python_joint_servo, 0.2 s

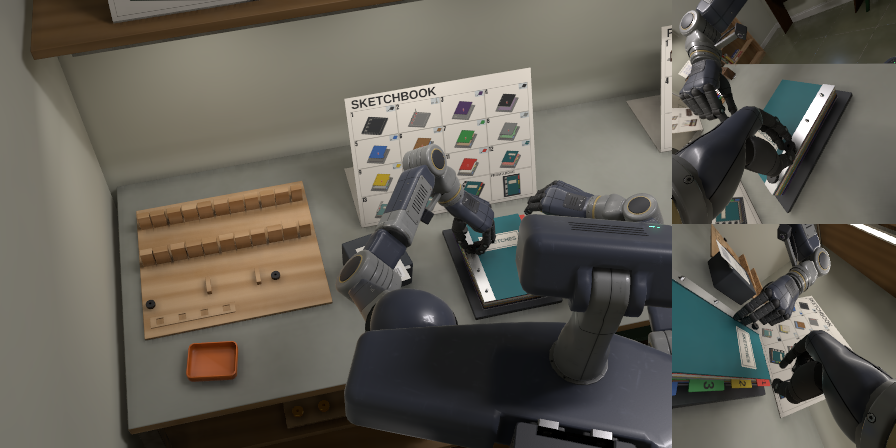R joints 2 48 -19 42 78 -61 -98, 659 27 96, 38 41 -83, 4 89 45, 9, tips 15 30 124, 15 64 126, 6 44 74, -10 40 66, -21 39 60. L joints 23 58 -48 43 76 -88 -89, 580 154 61, 1 -1 -100, 10 100 -1, 11, tips 17 -35 124, 23 -66 126, 6 -57 124, -10 -41 57, -21 -40 52. Torso joints 602. Base. Camera -494 141 1422, 61 18 -77, 23 -97 -4
right.servo_j([0.032, 0.845, -0.332, 0.739, 1.365, -1.058, -1.714])
right.gripper.move(0.009)
right.move_thumb(0.015, 0.030, 0.124)
right.move_index(0.015, 0.064, 0.126)
right.move_middle(0.006, 0.044, 0.074)
right.move_ring(-0.010, 0.040, 0.066)
right.move_little(-0.021, 0.039, 0.060)
left.servo_j([0.394, 1.018, -0.835, 0.747, 1.335, -1.539, -1.548])
left.gripper.move(0.011)
left.move_thumb(0.017, -0.035, 0.124)
left.move_index(0.023, -0.066, 0.126)
left.move_middle(0.006, -0.057, 0.124)
left.move_ring(-0.010, -0.041, 0.057)
left.move_little(-0.021, -0.040, 0.052)
torso.move(0.602)
base.move(0.000, 0.000, 0.000)

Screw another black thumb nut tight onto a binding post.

right.servo_j([0.032, 0.843, -0.332, 0.744, 1.364, -1.058, -1.711])
right.move_index(0.016, 0.064, 0.126)
left.servo_j([0.393, 1.021, -0.839, 0.747, 1.332, -1.548, -1.547])
left.gripper.move(0.000)
left.move_thumb(0.012, -0.048, 0.119)
left.move_index(0.022, -0.052, 0.122)
left.move_middle(0.006, -0.055, 0.123)
left.move_ring(-0.010, -0.042, 0.057)
left.move_little(-0.021, -0.041, 0.051)
